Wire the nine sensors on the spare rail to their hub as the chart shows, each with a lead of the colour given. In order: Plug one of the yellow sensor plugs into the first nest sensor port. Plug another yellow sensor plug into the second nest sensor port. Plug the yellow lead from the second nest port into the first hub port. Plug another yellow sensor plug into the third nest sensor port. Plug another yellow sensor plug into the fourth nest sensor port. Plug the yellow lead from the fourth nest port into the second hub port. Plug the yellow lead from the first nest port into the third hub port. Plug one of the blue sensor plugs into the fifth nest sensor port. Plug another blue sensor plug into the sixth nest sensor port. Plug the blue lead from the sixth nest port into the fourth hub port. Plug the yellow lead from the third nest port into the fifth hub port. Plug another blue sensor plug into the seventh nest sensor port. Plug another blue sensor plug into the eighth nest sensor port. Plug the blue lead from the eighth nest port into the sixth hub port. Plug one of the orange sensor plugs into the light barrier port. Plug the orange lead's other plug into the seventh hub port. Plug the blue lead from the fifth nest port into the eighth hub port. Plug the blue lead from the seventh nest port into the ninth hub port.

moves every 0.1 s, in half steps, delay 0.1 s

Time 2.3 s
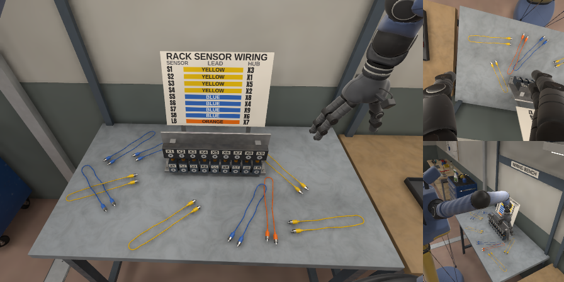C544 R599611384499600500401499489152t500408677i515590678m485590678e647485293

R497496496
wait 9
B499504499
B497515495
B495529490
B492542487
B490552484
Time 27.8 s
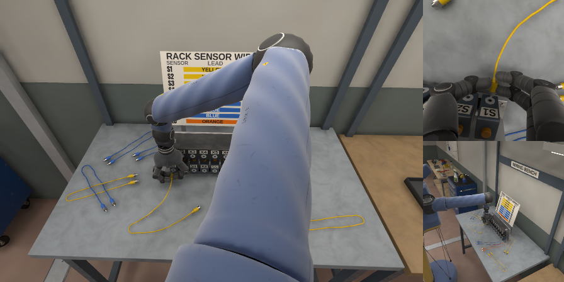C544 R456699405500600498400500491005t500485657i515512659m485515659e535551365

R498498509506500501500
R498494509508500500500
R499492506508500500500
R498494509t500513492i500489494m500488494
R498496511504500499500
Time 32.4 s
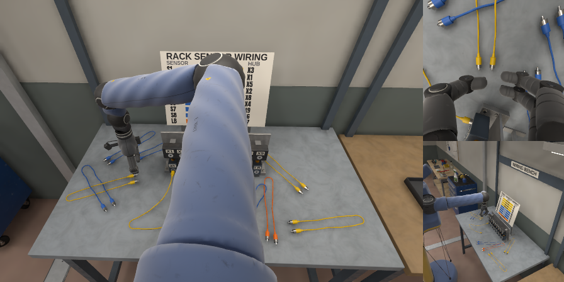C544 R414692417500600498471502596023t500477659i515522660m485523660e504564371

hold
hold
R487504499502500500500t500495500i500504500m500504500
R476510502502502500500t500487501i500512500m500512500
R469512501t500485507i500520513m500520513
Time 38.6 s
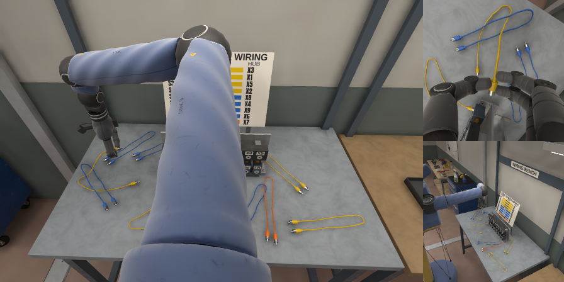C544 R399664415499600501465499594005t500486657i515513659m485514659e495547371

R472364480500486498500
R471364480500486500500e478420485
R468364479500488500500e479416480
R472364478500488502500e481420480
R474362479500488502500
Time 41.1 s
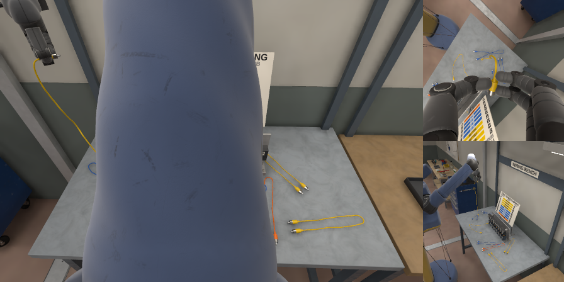C544 R387566405492599507445489583005t500486657i515513659m485514659e491477345

R504498509500488498500e492490492
R515498521501480498500e491486490
R535496524503476497500e509490494
R548498521503476497500e524496496
R548496519505476497500
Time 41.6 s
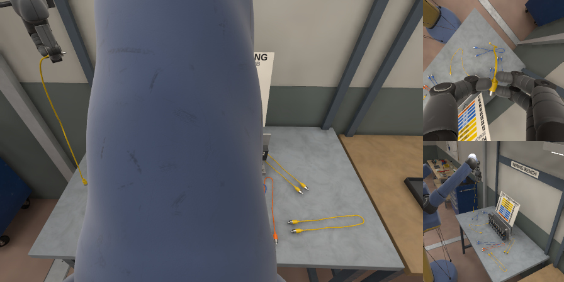C544 R391566409492599507435490576005t500486657i515513659m485514659e491475343

R537494516506478499500
R516494508506478499500
R503498505508476500500
R510498508508476500500
R530496511508476500500
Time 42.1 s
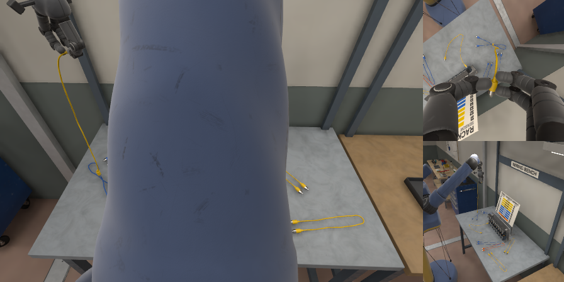C544 R399566414492599511420487559005t500486657i515513659m485514659e498473341

R545494514510476500500e543492492
R551496514510478500500e549494490
R535510510511478502500e541504498
R516532500508478500500
R512554466501480496500
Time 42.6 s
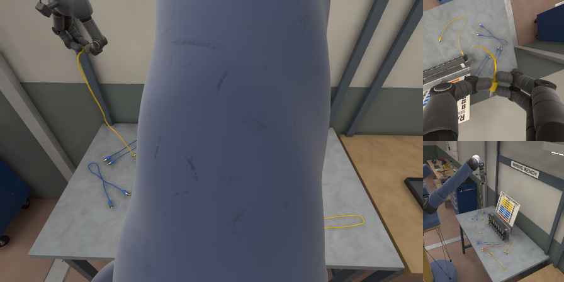C544 R410566418488598517410483539005t500486657i515513659m485514659e510471339

R517570428494484493500
R522580406490488492500e537522509
R525584399488488493500e531522511
R526584397488488493500e530526513
R526584395488488493500e529530516
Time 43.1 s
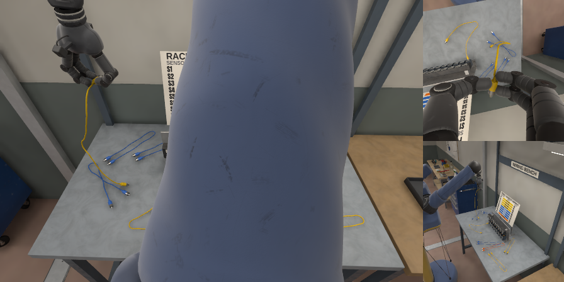C544 R416586400491599511404489526005t500486657i515513659m485514659e518475340

R524584395488488495500e527532516
R524584395488488495500e525534519
R526584397490488494500e524538521
R530586402491488496500e524542521
R537596417491486498500e525550525
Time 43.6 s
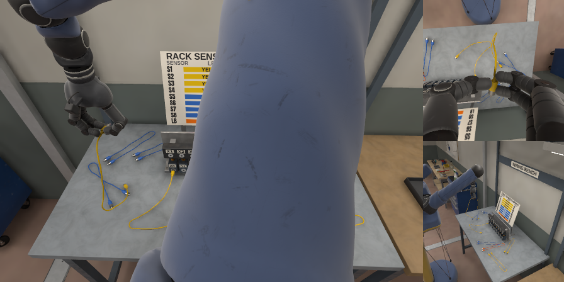C544 R424609373496600502401496515005t500486657i515513659m485514659e525483344

R546604435493486498500e525556527
R555610464495488497500e530566530
R563614489498488499500e536574528
R568614510502488500500e545576524
R569612522502488501500e550578519
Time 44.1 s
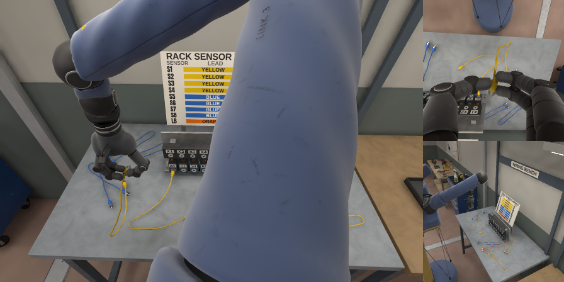C544 R437638359498600497400499504005t500486657i515513659m485514659e532498351

R568608533503490505500e559582512
R564606544504492507500e570588508
R561604555503494514500e580594499
R557602566500496518500e586592489
R553596575500498525500e590594480
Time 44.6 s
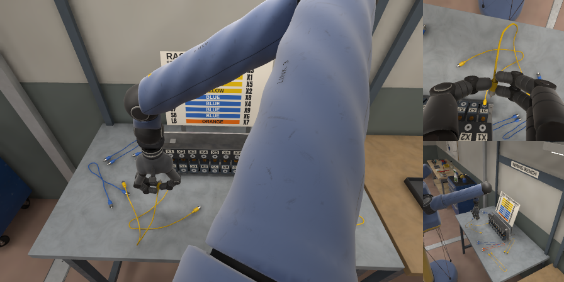C544 R455668370492600498400492495005t500486657i515513659m485514659e548520354

R547590581498500527500e589600476
R534576582500500525500e577618479
R523564579500500516500e552614487
R513550571502502510500e520582497
R505538563503502505500e492544508
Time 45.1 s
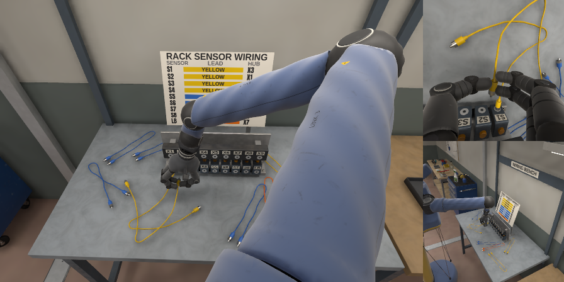C544 R465691391473596494404473494005t500486657i515513659m485514659e566547350

R498524550e482524513
R497518538
R499508521
hold
hold
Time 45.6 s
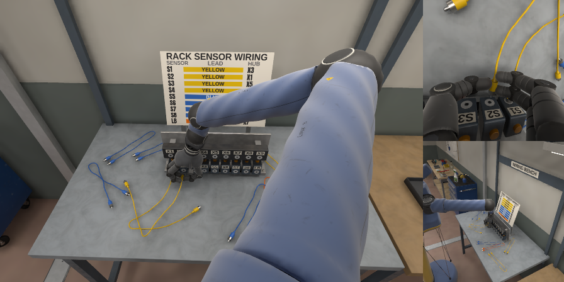C544 R466699403471595495405470494005t500486657i515513659m485514659e564554353

hold
hold
hold
R498498500
hold
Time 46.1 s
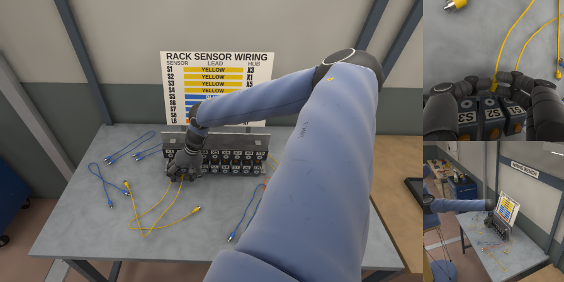C544 R466699403471595496405470494005t500486657i515513659m485514659e564554353

hold
hold
R498498500502498500500
R499500504508494500500e511514495
R499500506510492500500e513524493
R501500506
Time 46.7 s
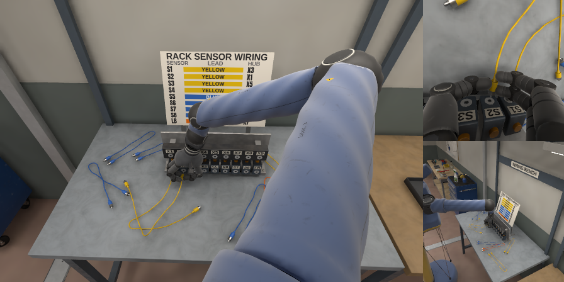C544 R466699404471596498405470491005t500486657i515513659m485514659e564554352

R500498508504500501500e507516496
R498498509506502501500e509514496
R498496509508502500500e509510496
R498494509510502500500e509504496
R500494508508502498500t500513493i500489495m500488494e505508497
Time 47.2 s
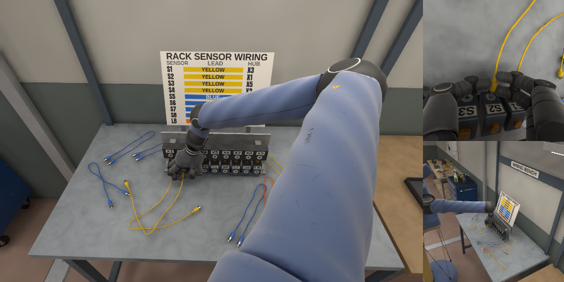C544 R467699407470595503405471489005t500486657i515513659m485514659e567557351

R500492508506502499500e504506501
R498492511
R499494513
R499496515
R498494517
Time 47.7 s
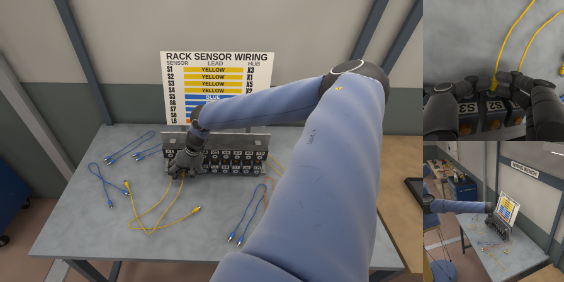C544 R467699408471595507405472489004t500486658i515512659m485513660e568558350

R497494515
R500496498
hold
Rt500514491i500489495m500487494
hold
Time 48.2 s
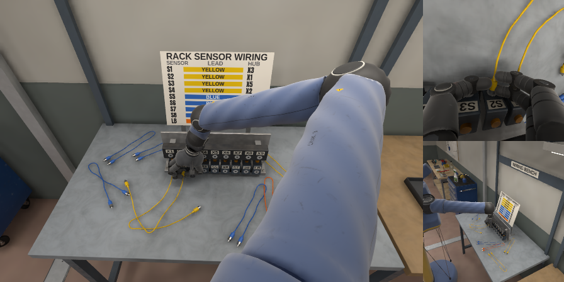C544 R467699409471595508405472489004t500485658i515512659m485513660e568558350

hold
hold
R498494499
R499494496
hold
hold
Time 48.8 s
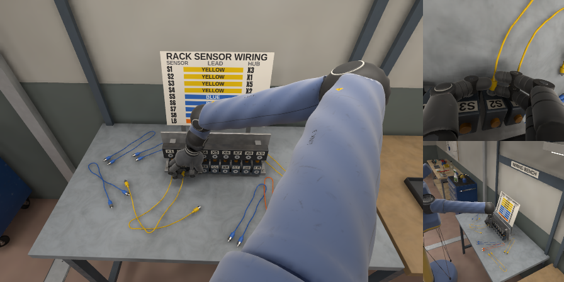C544 R467699409471595508405472489004t500485658i515511659m485513660e568558350

R497496497t500515491
R497498497t500510494i500494497m500492496
Rt500499498i500504500m500502499
Rt500492500i500510501m500508500
Rt500491501i500511501m500509500
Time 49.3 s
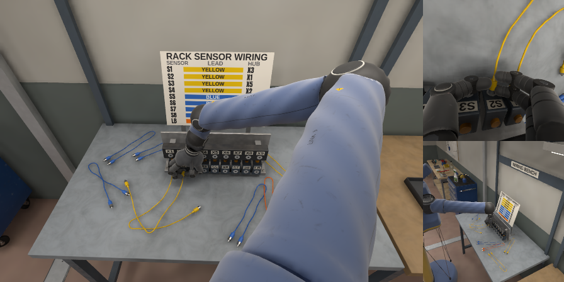C544 R467699409471595508405472489005t500485658i515512659m485514660e568558350

Rt500492501m500508500
Rt500497500i500503500m500504500
R500494498m500501500
R503480489
R507462478498500499500
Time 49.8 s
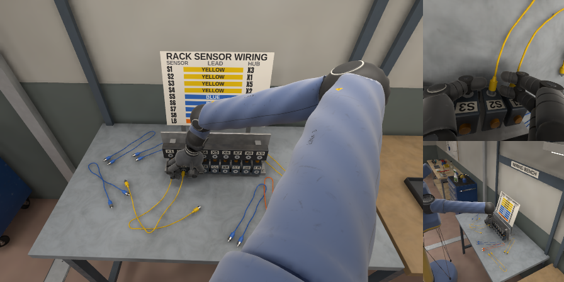C544 R467699409471595507405472489024t500476658i515522660m485523660e568558350

R506450457494500493500
R497446439492500485500e489454505
R481444429489498480500e467446518
R459446426489494478500e445450530
R427458435491488482500e414462546
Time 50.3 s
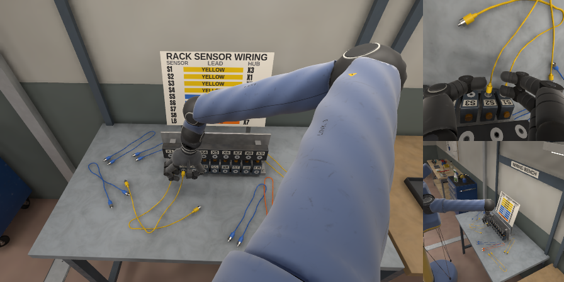C544 R467687397479598503403479490024t500476658i515522660m485522660e568548350

R396474453494482485500e390476556
R378488480497476488500e371490560
R375502504500474490500e365502555
R377508526501474494500e361506548
R382520539501474494500e358514541
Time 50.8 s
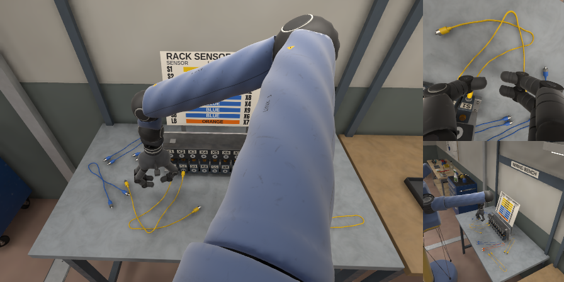C544 R442682388492600498404491474024t500476658i515522660m485522660e539542363

R390524554502476493500e360516532
R393526559505478495500
R403526559505478495500
R417524555505480497500
R440520541505486497500
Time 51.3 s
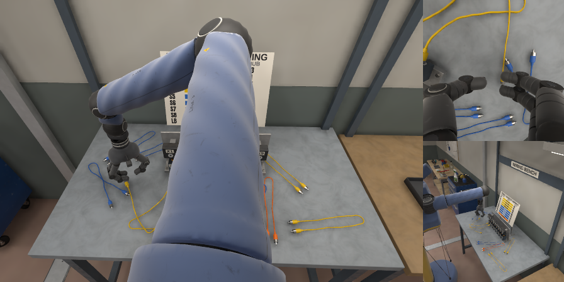C544 R413689402498600497412497453024t500476658i515522660m485522660e502546371

R462512528504492499500e445512501
R481504513504496499500e467504500
Re490506500
hold
hold
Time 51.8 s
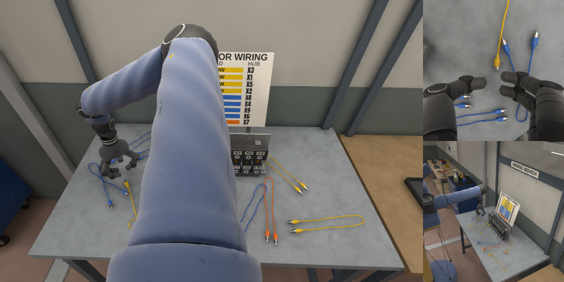C544 R404692409501600499416500446024t500476658i515522660m485522660e488549371

hold
hold
R500498498
hold
hold
hold
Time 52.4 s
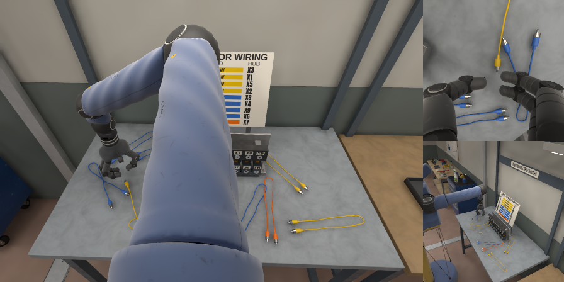C544 R404692409500600500416500446024t500476658i515522660m485522660e489549372

R507502494t500492500i500509500m500508500
R516506490t500486504i500517507m500517507
R522510488t500483512i500519516m500519516
R520510489500502500500t500484517
R520508489
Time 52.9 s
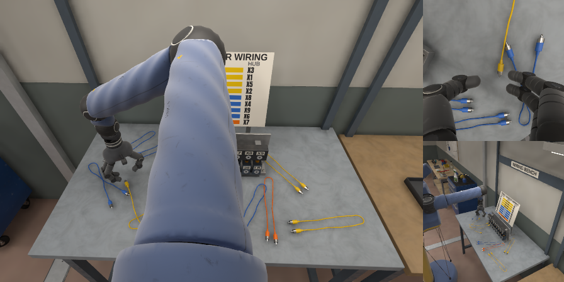C544 R408694408500600500416500446058t500460667i515540672m485541672e492549372

R520508489i500504504m500504504
R520510489
R518512487
R514516490500502500500t500499500
R509520494t500499500e504514501
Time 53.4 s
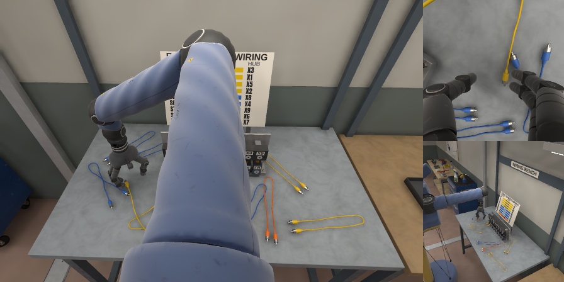C544 R413698405500600500415500447071t500453677i515546678m485546678e497551372

R505520497
R500518498
R498510499
hold
hold
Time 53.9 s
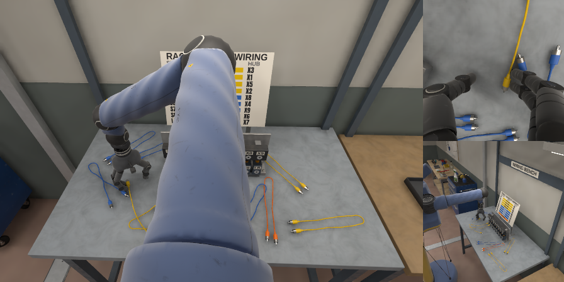C544 R414702405500600499415500448072t500452677i515546678m485546678e497554372

hold
R498504499t500501498i500499498m500498498
R500510498t500507490i500490485m500490485
R499514496t500511485i500488483m500488483
R499516496t500512485i500490486m500490486
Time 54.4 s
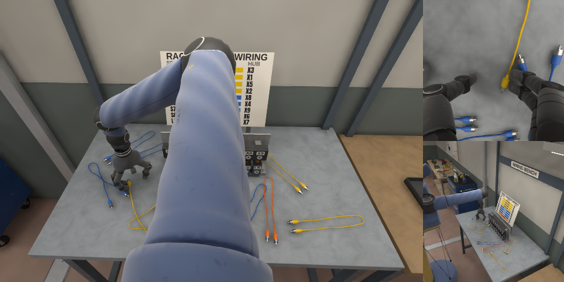C544 R414704405500600499415500448059t500457671i515538669m485539669e498555372

R499514496t500509491i500490495m500490495
R499512496i500490499m500490499
R499508496t500503499i500495500m500500499
Rt500504500i500494500
R500502498t500505500m500505500
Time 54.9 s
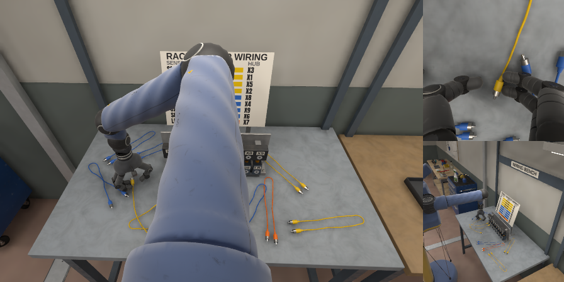C544 R414707404500600499415500448035t500469658i515526660m485528660e497558372

Rt500507500i500497500
Rt500504499i500499499m500496500
hold
Rt500502499i500499499m500495499
R500500498t500502499i500498499m500496499
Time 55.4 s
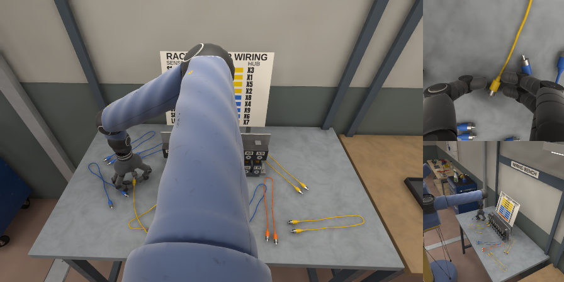C544 R414708404500600499415500448026t500476658i515522659m485528659e497558372

Rt500503499
Rt500503499i500497500m500497500
Rt500503499i500497500m500497500
Rt500503499i500496500m500497500
Rt500504499i500496499m500496499
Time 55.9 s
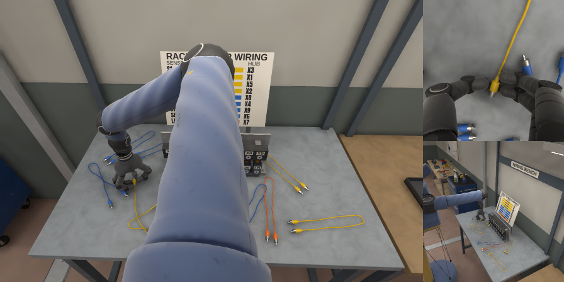C544 R415708404500600499415500448018t500480656i515519658m485523658e497559372

Rt500496503i500505502m500499502
Rt500495503
Ri500505502m500501502
Rt500497501i500503501
Rm500502501
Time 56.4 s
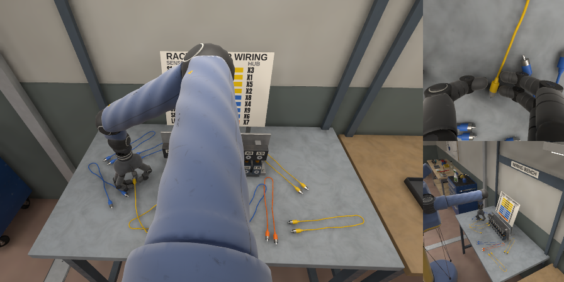C544 R415708404500600500415500448021t500478658i515522660m485521660e497558372

Rt500498501
hold
Rm500502501
Rm500502501
Ri500501501
